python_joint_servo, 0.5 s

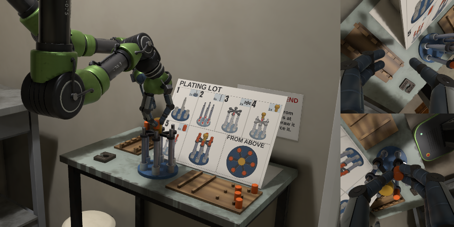R joints -11 -14 121 -21 -73 -147, 430 -194 1031, 0 0 -100, -93 38 0, 10, tips 0 -14 145, 12 12 146, -12 14 146. L joints -12 36 48 50 -104 51, 610 -17 1009, 3 -34 -94, -75 -63 20, 44, tips 0 31 145, 12 -30 147, -12 -30 147. Torso joints 822. Camera -467 -916 1389, 77 58 -28, 61 -80 3
right.servo_j([-0.186, -0.238, 2.106, -0.370, -1.272, -2.569])
right.gripper.move(0.010)
right.move_thumb(0.000, -0.014, 0.145)
right.move_index(0.012, 0.012, 0.146)
right.move_middle(-0.012, 0.014, 0.146)
left.servo_j([-0.202, 0.621, 0.840, 0.874, -1.821, 0.882])
left.gripper.move(0.044)
left.move_thumb(0.000, 0.031, 0.145)
left.move_index(0.012, -0.030, 0.147)
left.move_middle(-0.012, -0.030, 0.147)
torso.move(0.822)

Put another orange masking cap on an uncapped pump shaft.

right.servo_j([-0.174, -0.231, 2.046, -0.348, -1.243, -2.576])
right.gripper.move(0.000)
right.move_thumb(0.000, -0.010, 0.144)
right.move_index(0.012, 0.009, 0.145)
right.move_middle(-0.012, 0.010, 0.145)
left.servo_j([-0.202, 0.620, 0.841, 0.874, -1.822, 0.882])
left.move_thumb(0.000, 0.030, 0.145)
